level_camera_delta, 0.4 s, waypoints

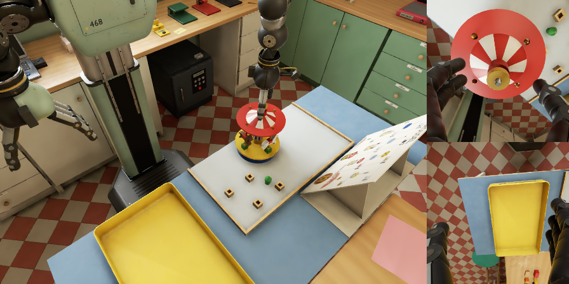R -337 415 355, 0 100 0, 78 0 62, 126, tips 0 -75 145, 23 74 147, 0 74 147, -23 74 147. L 149 578 664, 0 100 0, -20 0 -98, 87, tips 0 57 146, 23 -49 147, 0 -48 147, -23 -99 132. Base. Camera 811, -1 76 65, 100 2 0

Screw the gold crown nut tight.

R500500500500500500500t500500500i500500500m500500500r500500500 L501500496500397500471t500487500i500518500m500519500r500497497 B500500500
